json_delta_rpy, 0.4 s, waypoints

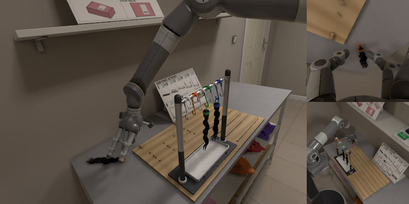R 768 96 103, 23 15 -96, -15 98 11, 43, tips 0 -35 176, 30 125 157, 0 32 178, -30 120 162. Base. Camera 314 541 588, 49 -76 -42, -86 -49 -12

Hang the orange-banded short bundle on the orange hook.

{"arm": {"position": {"x": 44.8, "y": 37.0, "z": -31.6}, "rotation": {"roll": -4.7, "pitch": -10.0, "yaw": 4.2}, "thumb": {"thumb_x": 0.0, "thumb_y": -0.1, "thumb_z": -0.1}, "index": {"index_x": 0.0, "index_y": -0.2, "index_z": 0.2}, "middle": {"middle_x": 0.0, "middle_y": 0.1, "middle_z": -0.1}, "ring": {"ring_x": 0.0, "ring_y": 4.6, "ring_z": -4.1}}, "base": {"forward": -0.1, "left": 0.1, "turn_left": 0.0}}
